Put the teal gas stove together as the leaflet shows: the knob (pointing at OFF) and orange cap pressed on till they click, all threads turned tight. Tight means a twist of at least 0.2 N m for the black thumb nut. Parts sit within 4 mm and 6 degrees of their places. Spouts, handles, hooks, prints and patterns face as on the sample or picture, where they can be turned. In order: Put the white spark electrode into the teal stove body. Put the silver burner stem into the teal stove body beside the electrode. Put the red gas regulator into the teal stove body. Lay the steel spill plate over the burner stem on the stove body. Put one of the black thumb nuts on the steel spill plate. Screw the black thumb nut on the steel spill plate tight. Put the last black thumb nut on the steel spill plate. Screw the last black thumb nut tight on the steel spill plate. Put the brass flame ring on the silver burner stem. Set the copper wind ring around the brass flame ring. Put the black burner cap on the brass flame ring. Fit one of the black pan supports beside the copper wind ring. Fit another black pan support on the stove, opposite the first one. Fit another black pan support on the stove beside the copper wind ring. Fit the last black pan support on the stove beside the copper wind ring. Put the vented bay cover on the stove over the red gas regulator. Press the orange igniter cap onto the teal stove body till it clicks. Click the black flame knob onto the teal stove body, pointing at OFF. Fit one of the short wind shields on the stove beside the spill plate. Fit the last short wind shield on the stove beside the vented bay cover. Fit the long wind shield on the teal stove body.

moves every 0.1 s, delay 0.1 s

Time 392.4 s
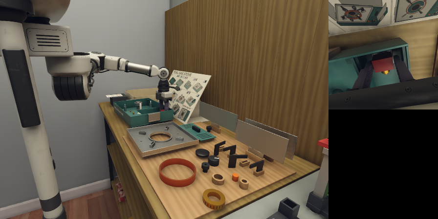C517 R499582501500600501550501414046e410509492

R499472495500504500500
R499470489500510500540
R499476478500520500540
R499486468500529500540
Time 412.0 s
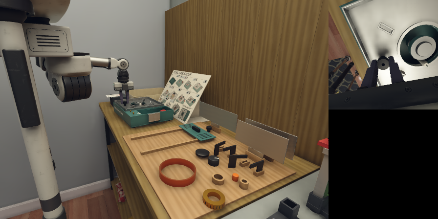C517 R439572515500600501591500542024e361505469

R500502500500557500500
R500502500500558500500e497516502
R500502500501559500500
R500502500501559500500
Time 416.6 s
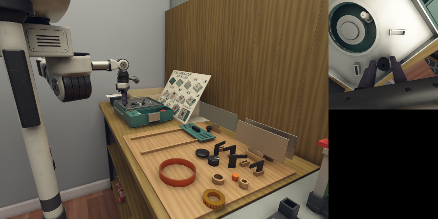C517 R439572515500600500509500400031e360515471

R500500500500441500500e500494499
R500499500500442500500
R500500500500442500500
R500500500499441500500
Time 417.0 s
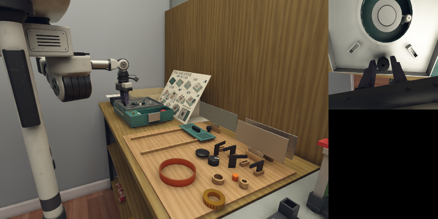C517 R439572515500600500580500439031e360512470

R500500500499441500500
R500499500500441500500
R500499500500442500500
R499500500499442500500
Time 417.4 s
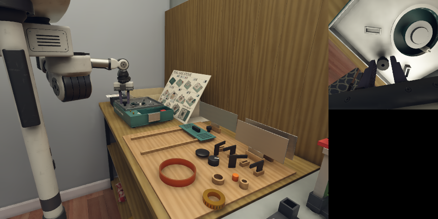C517 R439572515500600500598500517031e361507470

R500500500499441500500
R500500500500441500500e502489498
R500500500500442500500
R500500500499442500500
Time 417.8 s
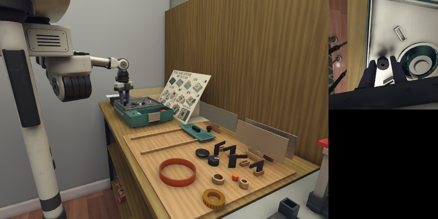C517 R439572515500600500554500584031e362502469

R500499500499445500500
R500499500500464500500
R500500500500485500500
hold
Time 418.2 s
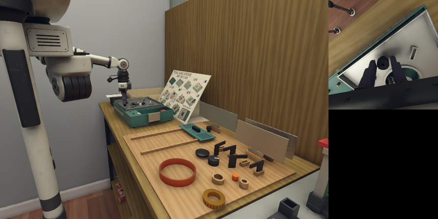C517 R439572515500600500487500599031e363497468

R500500500500500500469
hold
hold
hold
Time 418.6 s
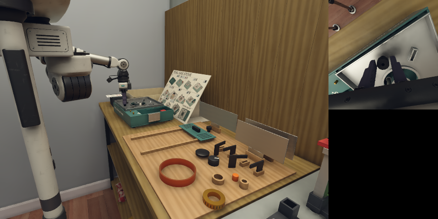C517 R439572515500600500484500599026e363497468

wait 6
R500501501
hold
hold
R500501501500523500500
R500501501500546500500
R500501501500558500500e495518503
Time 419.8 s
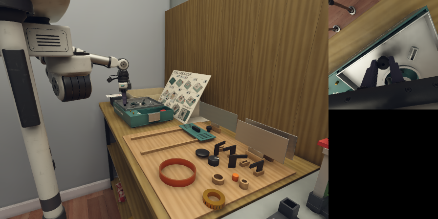C517 R439572515500600500494500600024e363498468

R500501501501558500500
R500501501501559500500
R500501501501559500500
R500501501501559500500
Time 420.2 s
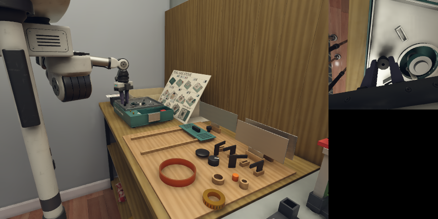C517 R439572515500600500568500573024e362504469

R500501502501559499500
R500501502501559499500
R500501502501559499500e498515502
R500501502501559499500
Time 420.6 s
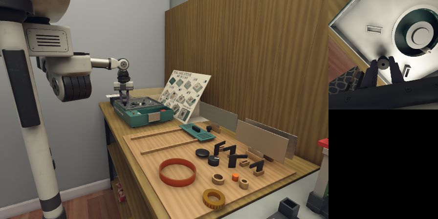C517 R439572515499600499600501500024e361508470

R500501502501558499500
R501501501501558499500
R501501501501559499500
R501501501501559499500
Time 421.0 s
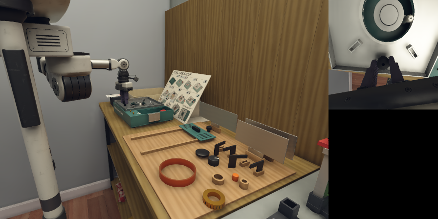C517 R439572515499600499569500427024e361512471

R501501501500559499500
R501501501500559499500
R501501501500559499500
R501501501500559499500e499512501
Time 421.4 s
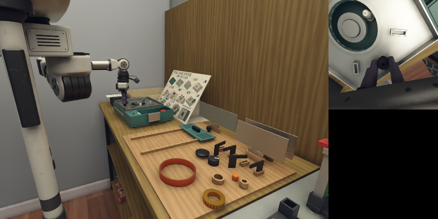C517 R439572515499600500493500400024e360515471

R501501501500559499500
R501501501500559499500
R501501501500559499500
R501501501501559499500
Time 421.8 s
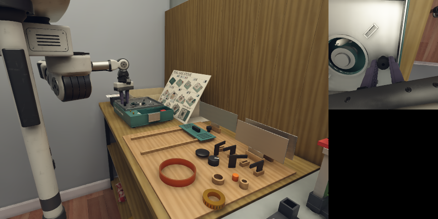C517 R439572515499600500423499437024e360519471

R501501501501559499500
R500501501501559499500
R500501501501559499500
R500501501501559499500e500508500
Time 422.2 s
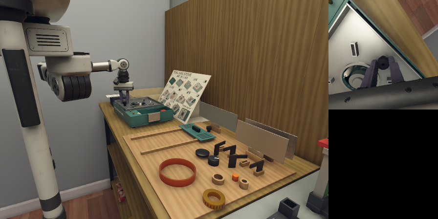C517 R439572515499600500401499514024e360521472

R500501501501555499500
R500501501500535499500
R500501501500514499500
hold
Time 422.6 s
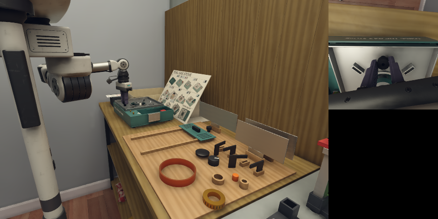C517 R439572515500600500433500575024e360523472

hold
R500501501500500500510
R500501501500500500507
hold
hold
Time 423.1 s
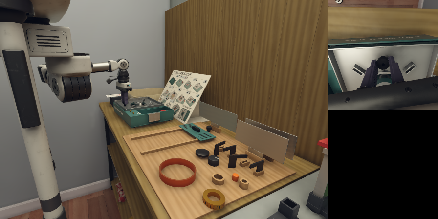C517 R439572515500600500436500576026e360523472

R500501500
hold
R500500499500496500500
R500500500500477500500
R500500500500456500500
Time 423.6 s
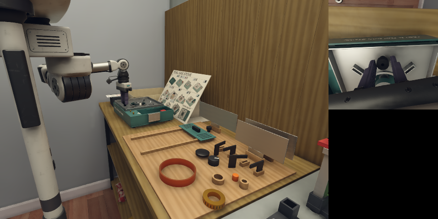C517 R439572515500600500434500575031e360523472

R500500500500445500500
R500500500500442499500
R500500500499442499500e499498499
R500500500499442500500
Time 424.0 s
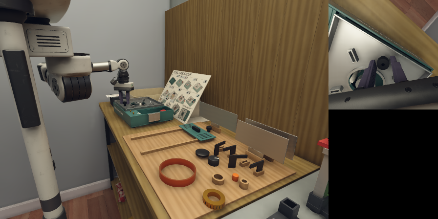C517 R439572515500600501401500516031e360521471

R500500500499442500500
R500500500500441500500
R500500500500441500500
R500500500499442500500
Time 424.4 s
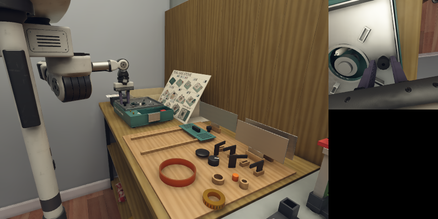C517 R439572515500600500421500439031e360519471

R500500500499442500500e500497500
R500500500499442500500
R500500500500441500500
R500500500500441500500
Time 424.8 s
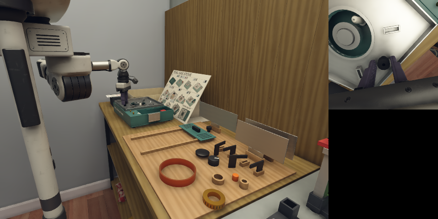C517 R439572515500600500491500400031e360517471

R500500500500442500500
R500500500499442500500
R500500500499442500500
R500500500500442500500
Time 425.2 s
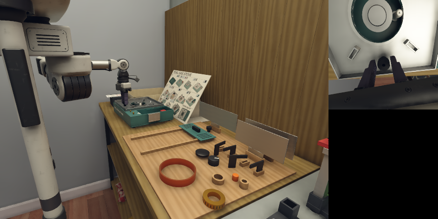C517 R439572515500600500566500425031e360513471

R500500500500442500500
R500500500500441500500
R500499500499441500500
R500500500499442500500
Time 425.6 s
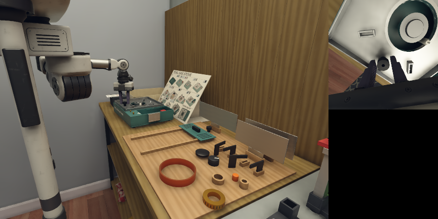C517 R439572515500600500600500498031e361509470

R500500500500442500500
R500500500500442500500e500490497
R500500500500442500500
R500500500499442500500
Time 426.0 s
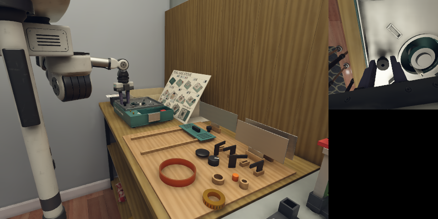C517 R439572515500600500570500571031e361504469

R500500500499441500500
R500500500499445500500
R500500500500464500500
hold
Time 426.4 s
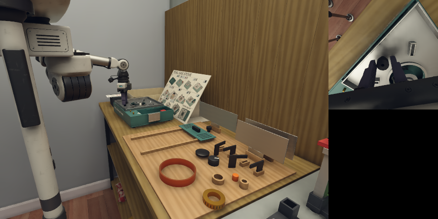C517 R439572515500600500497500600031e363499468

hold
R500500500500500500468
hold
hold
hold
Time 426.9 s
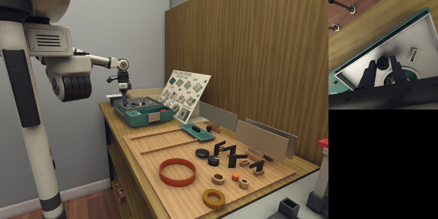C517 R439572515500600500484500599031e363498468

hold
hold
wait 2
R500500501500523500500
R500500501500546500500e496514502
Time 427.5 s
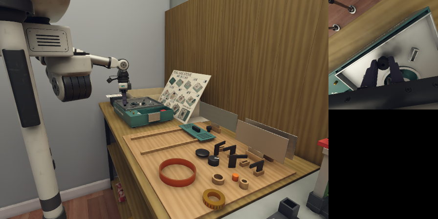C517 R439572515500600500484500599024e363498468

R500500501501558500500
R500500501501559500500
R500500501501559500500
R500500501501559500500
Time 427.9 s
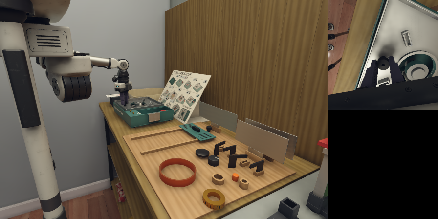C517 R439572515500600500552500585024e362503469

R500500501501559499500e497515502
R500500501501558499500
R500500502501558499500
R500500501501558499500
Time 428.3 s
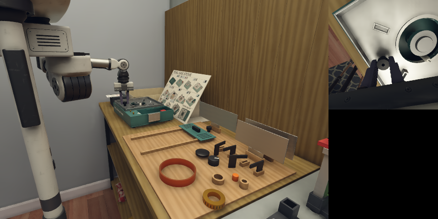C517 R439572515500600499598501520024e361508470

R501500501501558499500
R501500501501558499500
R501500501501559499500
R501500501501559499500e497513500
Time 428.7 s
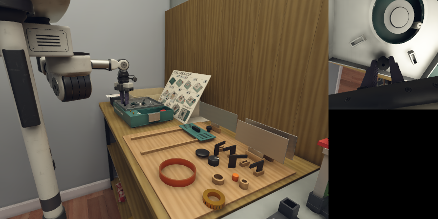C517 R439572515499600499582501442024e361512471

R501500501500559499500
R501500501500558499500
R501500501500558499500
R501500501500558499500
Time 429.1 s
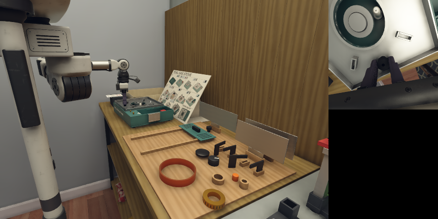C517 R439572515499600500513500401024e360516471

R501500501500559499500
R501500501501559499500
R501500501501559499500
R501500501501558499500
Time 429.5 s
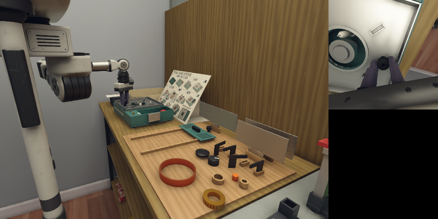C517 R439572515499600500436499423024e360518471

R501500501501558499500
R501500501501558499500e499509500
R501500501501559499500
R500500501501559499500
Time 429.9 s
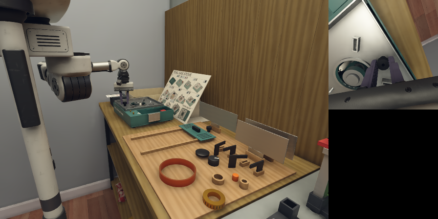C517 R439573515499600500400499493024e360521472

R500500501501559499500
R500500501500554499500
R500500501500535499500
R500500501500515499500
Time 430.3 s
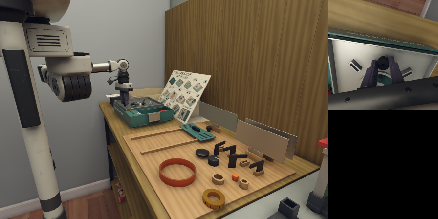C517 R439573515499600500426500567024e360523472

hold
hold
R500500501500499500510
R500500501500499500507
hold
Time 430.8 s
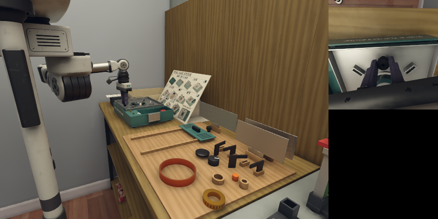C517 R439573515499600500436500577024e360523472

hold
hold
hold
R500500499500496499500
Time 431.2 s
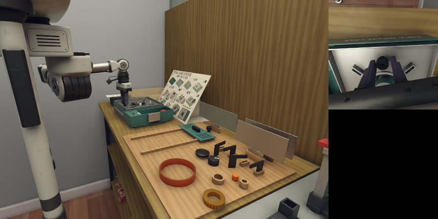C517 R439573515500600500436500576031e360523472

R500500499500477500500
R500500500500456500500
R501500500500444500500e500498500
R500500500499442500500
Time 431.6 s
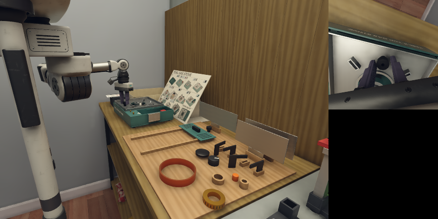C517 R439573515500600501411500545031e360522471

R500500500499442500500
R500500500500442500500
R500500500500442500500
R500500500499441500500
